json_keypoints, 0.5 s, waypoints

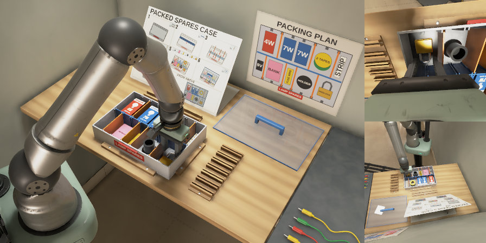R 457 52 49, 0 0 -100, -37 93 0, 40. Base. Camera -3 -672 1016, 41 59 -70, 83 -56 1
{"arm": {"points": [457.1, 51.5, 168.8, 467.5, 24.2, 48.6, 445.8, 79.6, 48.9]}, "base": [0.0, 0.0, 0.000]}

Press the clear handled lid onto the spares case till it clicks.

{"arm": {"points": [531.5, 37.8, 232.0, 559.1, 13.3, 113.9, 519.8, 57.9, 110.5]}}
